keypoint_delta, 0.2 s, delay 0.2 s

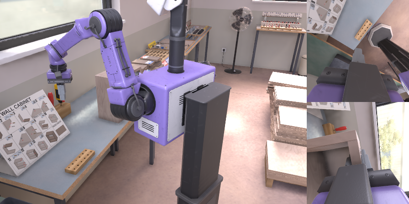R -237 571 1601, -100 1 3, -1 -100 1, 22. L -398 492 1109, 0 100 0, 99 0 10, 0. Base. Camera 1663, 0 42 91, 100 -1 0

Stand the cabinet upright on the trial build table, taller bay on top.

R499500500500525501499475501 L501500503500500500500500500 B500500499
